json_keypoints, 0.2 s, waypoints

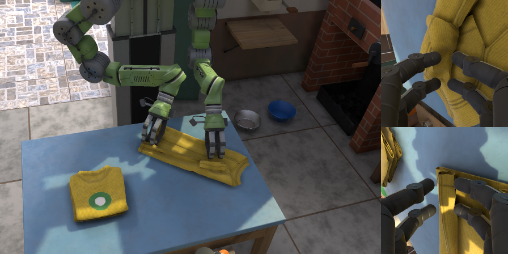R 351 -107 35, 50 -50 -71, -50 50 -71, 22, tips 18 -19 147, 18 19 147, -18 19 147, -18 -19 147. L 499 92 41, 69 -17 -71, -69 16 -71, 11, tips 19 15 145, 18 -12 144, -18 -12 144, -18 12 144. Base. Camera 1344 -433 1096, -65 32 -68, 37 93 8
{"right": {"points": [291.4, -46.4, 119.5, 361.9, -117.2, 49.7, 340.8, -96.0, 19.7], "thumb": [18.3, -19.0, 146.6], "index": [18.4, 19.3, 146.9], "middle": [-18.4, 19.4, 146.6], "ring": [-18.4, -19.2, 146.5]}, "left": {"points": [416.4, 112.3, 125.9, 488.3, 94.8, 30.2, 509.5, 89.8, 52.1], "thumb": [18.6, 15.1, 145.1], "index": [18.4, -11.8, 144.3], "middle": [-18.4, -11.8, 144.2], "ring": [-18.4, 11.9, 144.0]}, "base": [0.0, 0.0, 0.000]}

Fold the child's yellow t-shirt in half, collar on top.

{"right": {"points": [281.1, -35.7, 120.6, 351.4, -106.6, 50.7, 330.1, -85.2, 20.6], "thumb": [18.3, -19.9, 146.1], "index": [18.4, 19.0, 147.0], "middle": [-18.4, 19.8, 146.8], "ring": [-18.4, -19.1, 146.7]}, "left": {"points": [401.6, 115.5, 127.7, 469.6, 99.0, 27.9, 498.7, 92.1, 57.9], "thumb": [18.6, 19.3, 146.7], "index": [18.4, -19.1, 146.5], "middle": [-18.4, -18.6, 146.5], "ring": [-18.4, 18.6, 146.3]}, "base": [0.1, 0.1, 0.000]}
